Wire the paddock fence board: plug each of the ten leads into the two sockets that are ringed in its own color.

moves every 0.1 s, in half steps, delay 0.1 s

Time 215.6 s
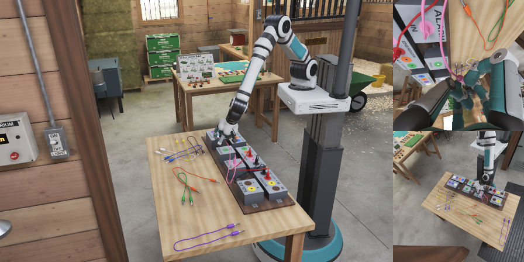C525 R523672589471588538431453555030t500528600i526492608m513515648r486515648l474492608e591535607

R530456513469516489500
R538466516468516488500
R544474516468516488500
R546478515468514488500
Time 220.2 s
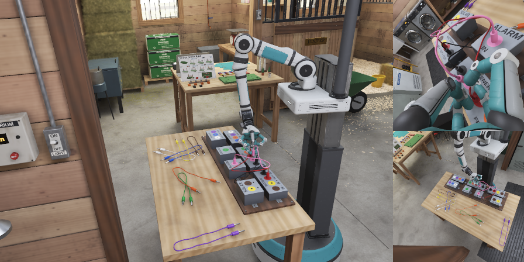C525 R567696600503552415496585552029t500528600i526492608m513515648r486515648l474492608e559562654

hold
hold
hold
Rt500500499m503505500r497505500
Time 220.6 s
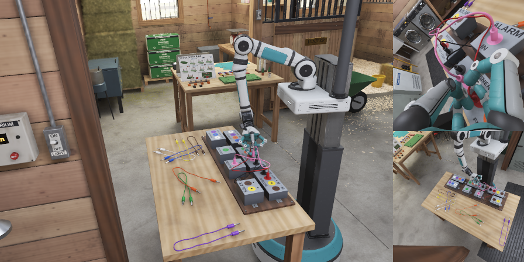C525 R567697600503552415496585552029t500528600i526492608m513515648r486515648l474492608e559563654

hold
R501500502m503505500r497505500
Rt500500501m503505499r497505499
Rt500500501m502505499r497505499
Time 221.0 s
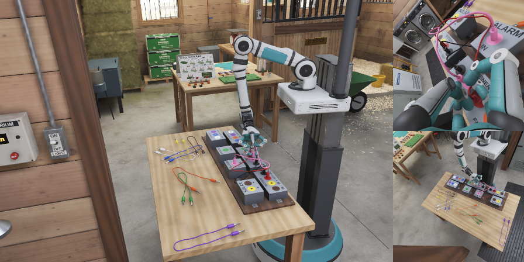C525 R567698600503552415496585552036t500528599i526492608m516518648r483519648l474492608e559563654

Rm502505499r498505499
Rt500500499m503506500r497506500
Rm503507500r498505500
hold
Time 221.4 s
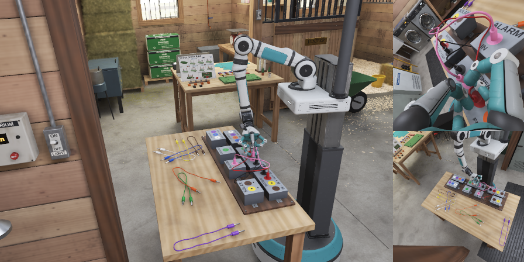C525 R567698600503552415496585552043t500528600i526492608m518522646r481525647l474492608e559563654

hold
Rt500500501
R503492501505496502500
R503478501515492504500
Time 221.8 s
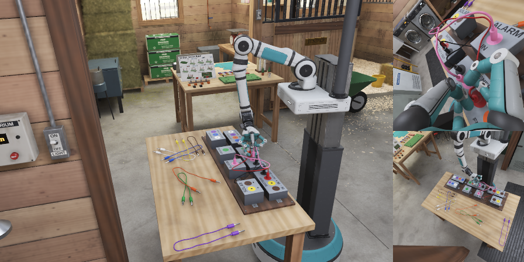C525 R567698600503552415496585552048t500528600i526492608m520526646r480528647l474492608e559563654

R502474499523490508500
R502478499530488509500
R500484500532486508500
R502486499532484508500
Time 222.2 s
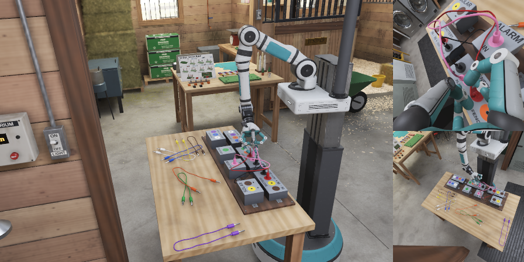C525 R567693600507568427486573567048t500528600i526492608m520527646r480528647l474492608e565551647

R502486499532486508500
R502486499531486511500
R502486499531486511500
R502486499532486508500
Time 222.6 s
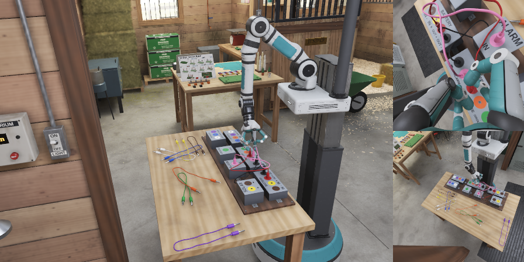C525 R567691600509584446473554580048t500528600i526492608m520527646r480528647l474492608e574539637

R502488499532486508500
R502488499532484508500
R502488499530486509500
R502488499528488510500
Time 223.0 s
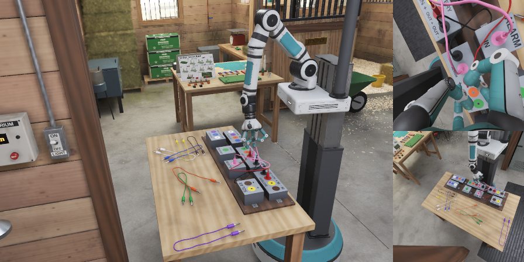C525 R567689600507595471460530587048t500528600i526492608m520527646r480528647l474492608e586530627

R502490499525488507500
R500490500522490506500
R503492501518492505500
R503494501516494506500
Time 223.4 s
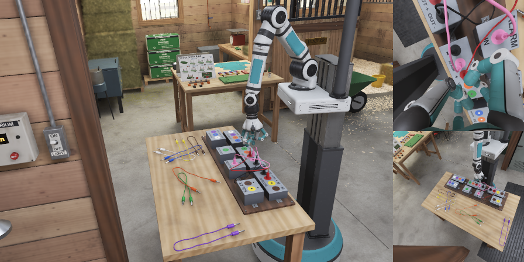C525 R566687600504599486453514587048t500528600i526492608m520527646r480528647l474492608e590528623

R503494501518494505500
R503494501517492504500
R501494502512494503500
hold
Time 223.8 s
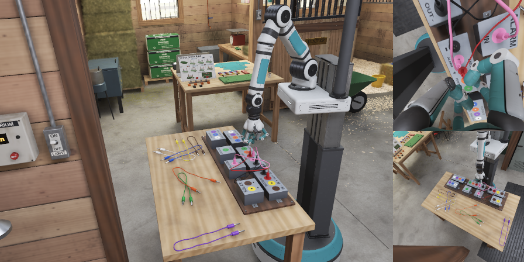C525 R566686600501600498448502585048t500528600i526492608m520527646r480528647l474492608e594527619

R502498504503500501500
hold
hold
hold
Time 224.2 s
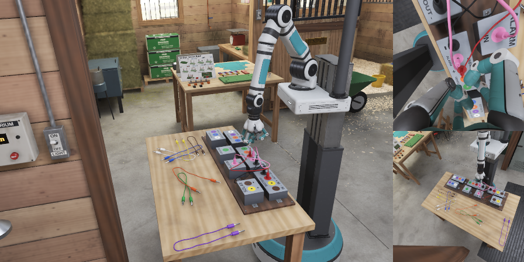C525 R566686600500600500448500585048t500528600i526492608m520527646r480528647l474492608e594527618

Rt500490522m498497500r502497500
Rt500478535
Rt500480527
Rt500481515r501499500
Rt500481510
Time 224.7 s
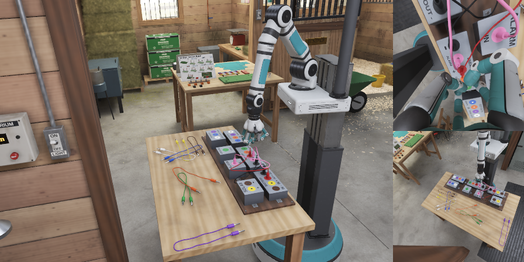C525 R566686600500600500448500585031t500509631i526492608m518525646r481525647l474492608e594527618

Rt500479510
Rt500478509
Rt500478507
Rt500483505
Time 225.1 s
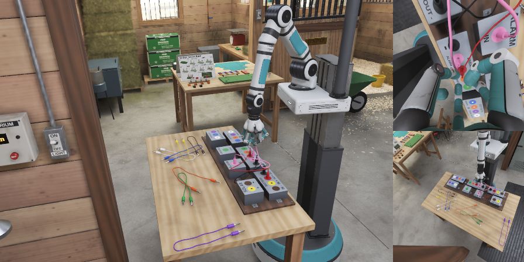C525 R566686600500600500448500585033t500488641i526492608m518524646r482525647l474492608e594527618

hold
hold
Rt500498501
Rt500498501
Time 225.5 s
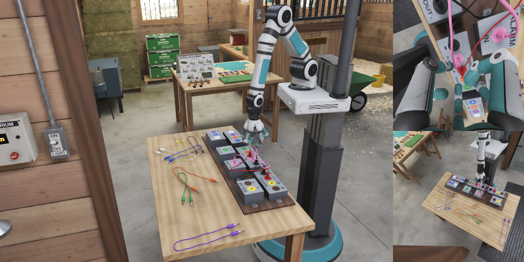C525 R566686600500600500448500585044t500471646i526492608m518524646r482525647l474492608e594527618

R501512502
R501536502t500499500
R501546502
R501538502
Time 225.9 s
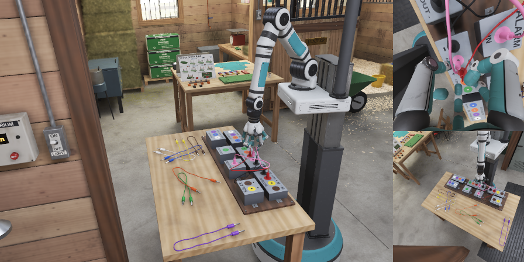C525 R566693600501600500448500585045t500469647i526492608m518524646r482525647l474492608e590532615

R503522503
hold
hold
hold
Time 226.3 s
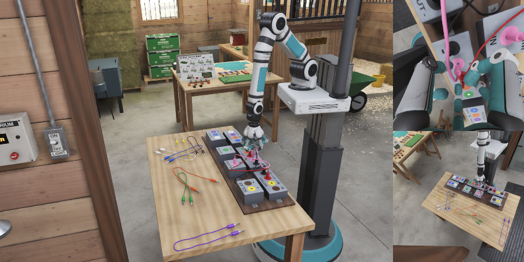C525 R566696600500600500448500585045t500469647i526492608m518524646r482525647l474492608e587534614

hold
Rt500512502m495493501r505493501
hold
Rt500513501m495493501r505493501
Rt500513498m495493500r505493500
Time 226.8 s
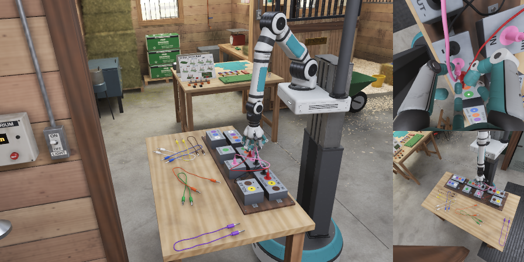C525 R566696600500600500448500585034t500477649i526492608m515521647r484521648l474492608e588534614

Rm495493500r505493500
Rm495493500r506492499
Rt500504499m494491498r507491497
Rt500504498m493490496r508490496
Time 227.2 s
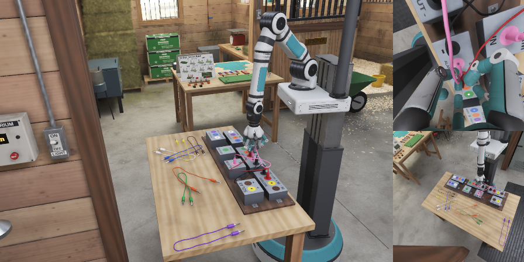C525 R566696600500600500448500585012t500489647i526492608m509512648r491512648l474492608e588534614

Rt500504498
Rm493492495
Rt500504498m491489493r505494496
Rt500504497m489488491r508491493
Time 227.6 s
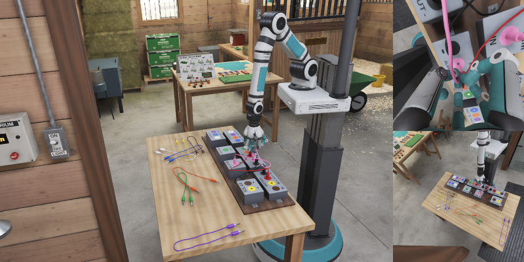C525 R566696600500600500448500585003t500490647i526492608m506507647r495506646l474492608e588534614

R501500502m488488489r510489491
R501504502m487487488r512489489
R501508502t500508496m487488488r513489488
R503514501
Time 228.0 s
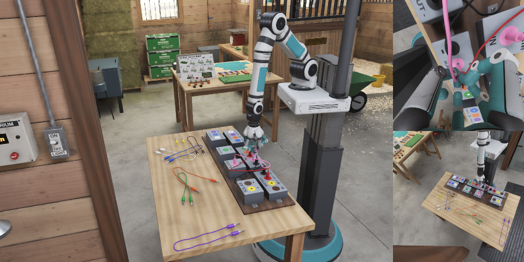C525 R566696600500600500448500585001t500487647i526492608m504504645r495503645l474492608e587535613

R503518503t500505499m497499498r503501499
R501522502t500508498m495498496r505501498
R501524502t500510497m494497495r507501497
R503526501t500510496m492494493r509498496
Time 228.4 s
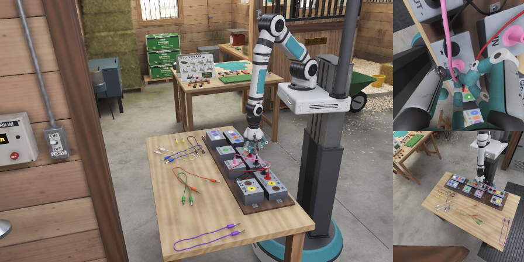C525 R566699600500600500448500585001t500489648i526492608m504506646r495505645l474492608e585537612

R501524502t500509495m491490491r511496494
R500522504t500508494m490488491r513493493
R500524504
R501514502t500500499m497495498r503497499
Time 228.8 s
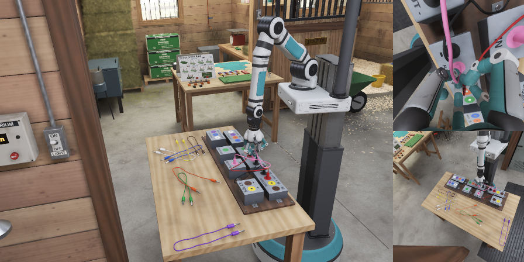C525 R566701600500600500448500585002t500490647i526492608m505507645r495506645l474492608e584539611

R501502502r505495498
R501496502t500502500m495495498r506494497
R501494502t500504499m496495498
R501494502t500506498m497497498r508494494
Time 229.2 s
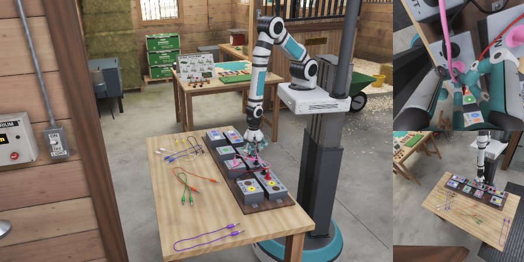C525 R566701600501600500448500585002t500488647i526492608m505506646r495505646l474492608e584538612

Rt500508496r507496494
Rt500510495r506497495
Rt500511493
Rt500499497m504508501r496508501
Rt500489498r495507501
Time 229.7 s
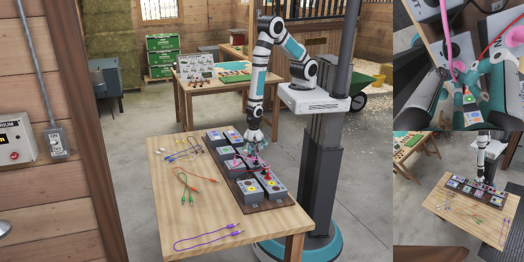C525 R566700600501600500448500585002t500490647i526492608m506507647r495506645l474492608e584538612

Rt500489498m505508501r494507501
Rt500488497m505507500r494507500
Rt500485501m505507500r495507500
Rt500489502m505507500r495507500
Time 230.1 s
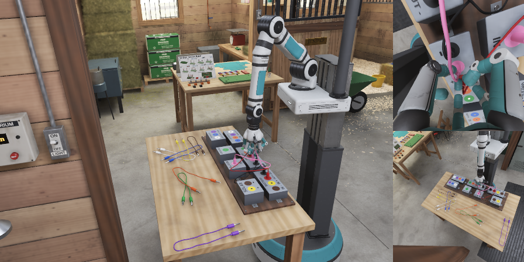C525 R566700600500600500448500585023t500477644i526492608m510515647r489514646l474492608e585538612

Rt500494503m506508500r494509501
Rm505507500r495508501
Rm504505500
hold
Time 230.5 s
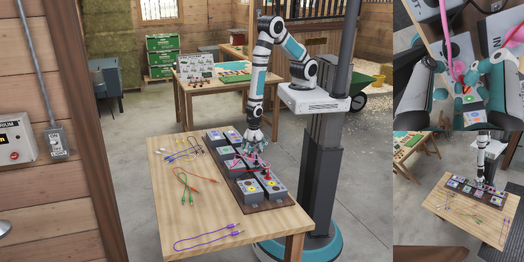C525 R566700600500600500448500585041t500469646i526492608m515522646r484522646l474492608e585538612

hold
R503462501
R503424501
R502410504
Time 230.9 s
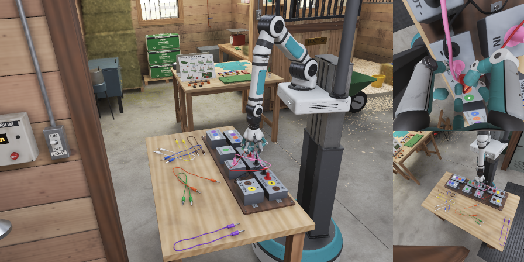C525 R566695600500600500448500585045t500469647i526492608m517524646r482525647l474492608e590531615

R502412504
R501412502
R501420502
R503450501
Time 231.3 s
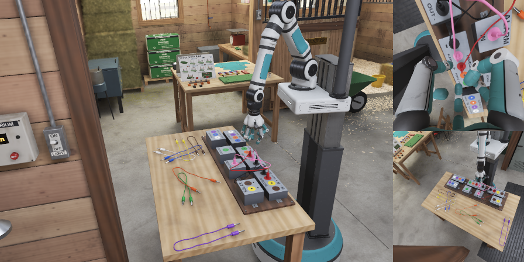C525 R566675600500600500448500585045t500469647i526492608m518524646r482525647l474492608e605519624

hold
hold
hold
hold
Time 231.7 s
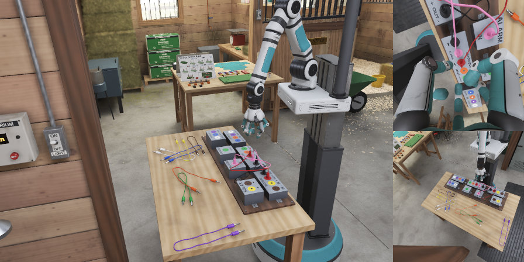C525 R566671600500600500448500585045t500469647i526492608m518524646r482525647l474492608e606519625

R502498504
hold
R502498504
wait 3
B507501500
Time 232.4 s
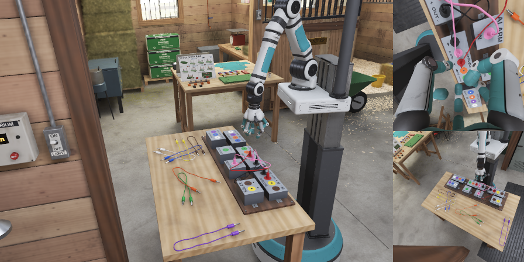C525 R566671600500600500448500585045t500469647i526492608m518524646r482525647l474492608e606519625

B518504500
B530506500
B538508500
B541509500
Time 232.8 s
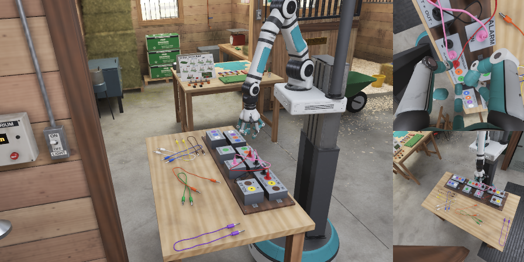C525 R558671598500600500448500585045t500469647i526492608m518524646r482525647l474492608e599519624

B539508500
B531506500
B520504500
B508502500
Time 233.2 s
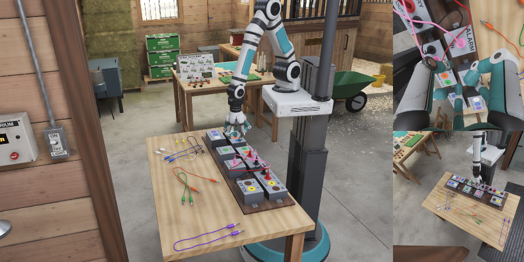C525 R541672594501600500448500585045t500469647i526492608m518524646r482525647l474492608e583518620

hold
hold
hold
hold
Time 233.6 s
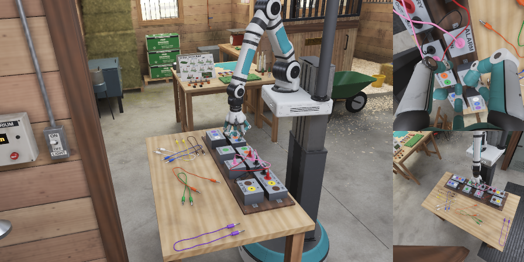C525 R541671594500600500448500585045t500469647i526492608m518524646r482525647l474492608e581518619

hold
hold
hold
hold
R501486502500486509500
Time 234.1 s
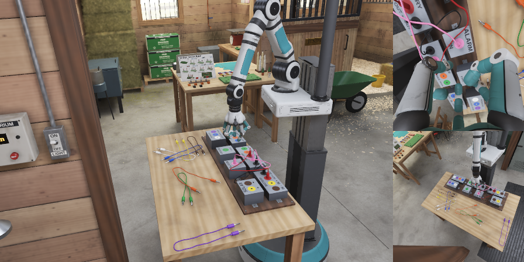C525 R541671594500600500448500585045t500469647i526492608m518524646r482525647l474492608e581519619

R500472500498472516500
R497466499497468519500
R494468496495468519500
R489472494495468519500
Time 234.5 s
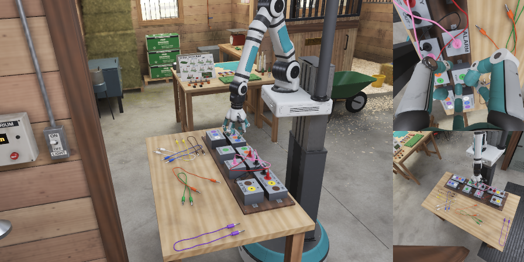C525 R540667594491600498435495575045t500469647i526492608m518524646r482525647l474492608e587515622

R483474492498468520500
R480478489498466520500
R477482486497466519500
R472484486498468516500
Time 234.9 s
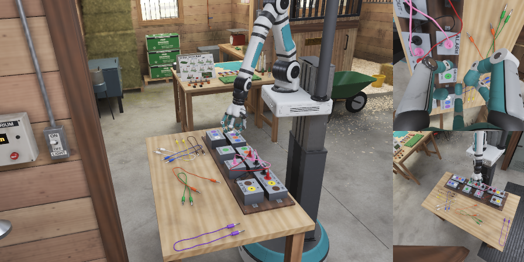C525 R535661591476597491418484554045t500469647i526492608m518524646r482525647l474492608e594513626

R469486485498468516500
R467490484499466518500
R467494484499466518500
R467496484498468516500
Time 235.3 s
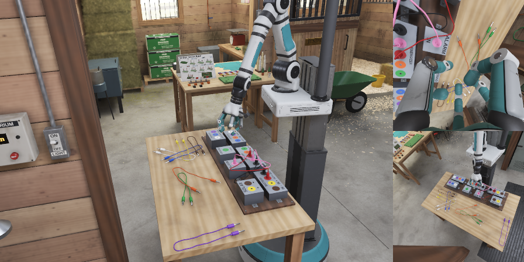C525 R528659586467593483409474532045t500469647i526492608m518524646r482525647l474492608e592513626

R469498485499470513500
R469500485498470512500
R464502483498466512500
R462504482498464512500
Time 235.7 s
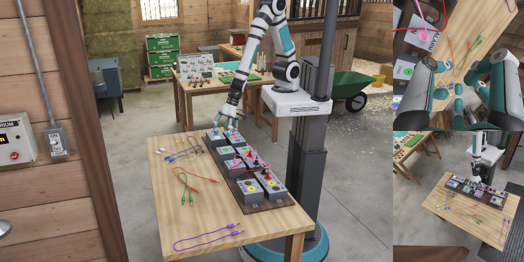C525 R522659582463590475407466513045t500469647i526492608m518524646r482525647l474492608e588514625

R462506482498464512500
R462508482497464512500
R463512481497464512500
R464514483496464511500
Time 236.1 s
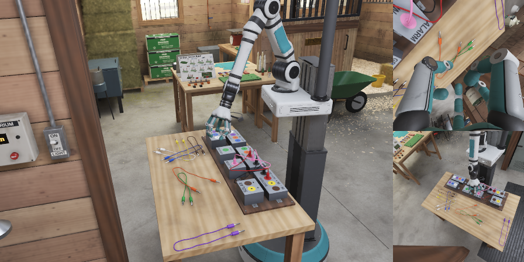C525 R512661577464586462411457485045t500469647i526492608m518524646r482525647l474492608e578519622

R464514483496464511500
R464516483496464511500
R466518482498464510500
R469520483498464510500
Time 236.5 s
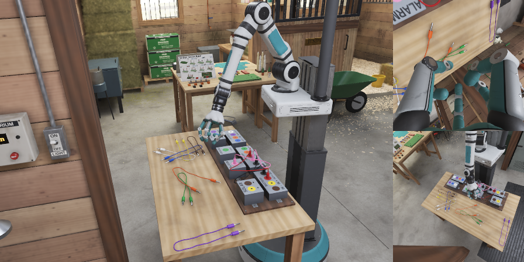C525 R504665572470582451422450463045t500469647i526492608m518524646r482525647l474492608e567525621

R469520485495464509500
R469522485495464509500
R470522487496464511500
R472524486496464511500
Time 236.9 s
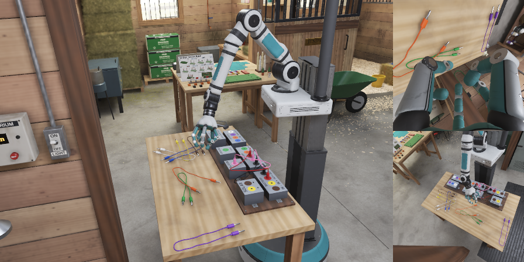C525 R498670568479579443436444447045t500469647i526492608m518524646r482525647l474492608e559531621

R473524488497464508500
R475526487497464508500
R476526489496464511500
R478528490498464510500
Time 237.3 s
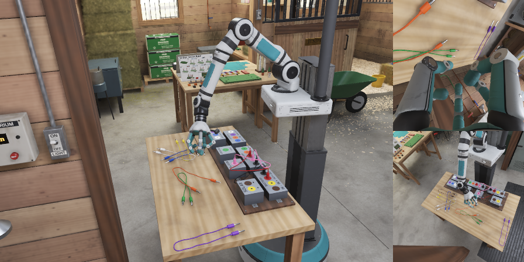C525 R491676564492576436460439432045t500469647i526492608m518524646r482525647l474492608e547543620

R478528490498464510500
R481528491498464510500
R483528492500464509500
R483528492500464509500
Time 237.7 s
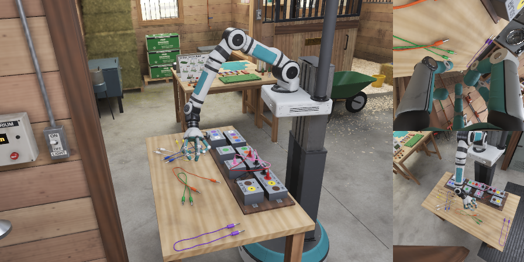C525 R486683562505575434485436425045t500469647i526492608m518524646r482525647l474492608e540554619

R485530491500464509500
R486530493501464508500
R488530492502464510500
R489530494502464510500
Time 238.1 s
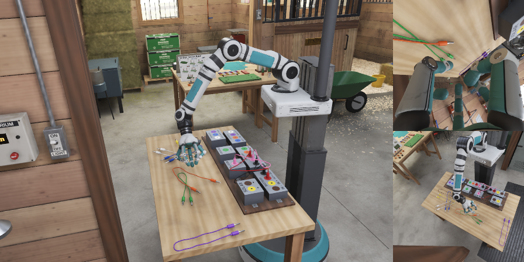C525 R483689560517576437507436424045t500469647i526492608m518524646r482525647l474492608e536563618

R491532495504464509500
R492532497504464509500
R494532496504464509500
R496530495506464508500
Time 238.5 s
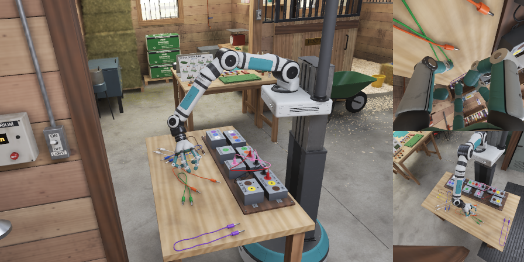C525 R481698559529580447535440428045t500469647i526492608m518524646r482525647l474492608e532578614

R497530497506464508500
R497532499508464508500
R500532500508466508500
R502522499507474506500
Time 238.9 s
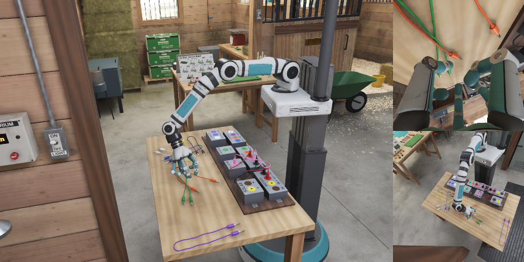C525 R480705558537584461557446438045t500469647i526492608m518524646r482525647l474492608e532590610

R501508502
hold
R503498503
Rt500503500m501502500r498503500
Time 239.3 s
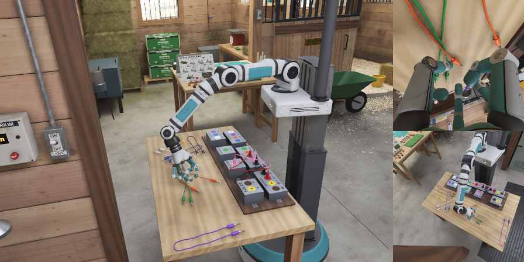C525 R480708558539585466563448442045t500469647i526492608m518524646r482525647l474492608e532592609

Rt500513502m503504500r497503500
Rt500521495
Rt500528485
Rt500532476
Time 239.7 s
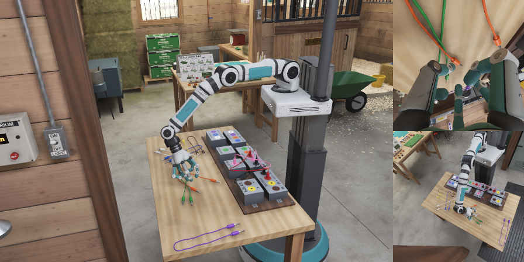C525 R480708558539586466563448442042t500480647i526492608m520527646r480527647l474492608e532592609

Rt500526478
Rt500520481
Rt500517479
Rt500514479
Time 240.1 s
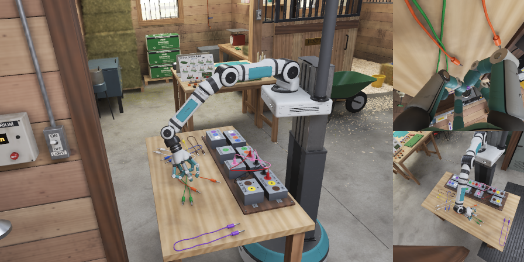C525 R480708558539585466563448442040t500515621i526492608m521528646r480528647l474492608e532592609

hold
hold
Rt500501497
hold
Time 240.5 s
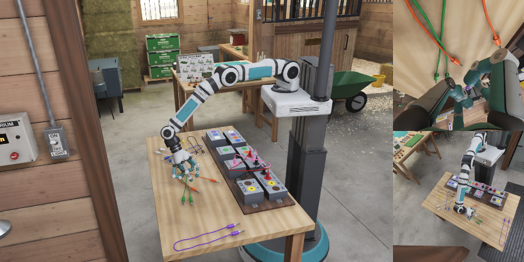C525 R480708558539585466563448442049t500528601i526492608m521528646r480528647l474492608e532592609

R503498501
hold
R503496501
R503496501
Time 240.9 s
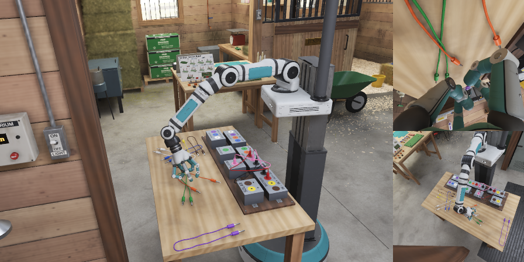C525 R480708558539585466563448442049t500528600i526492608m521528646r479528647l474492608e532592609

hold
hold
R503518501
R503550501498498501500
R503564501
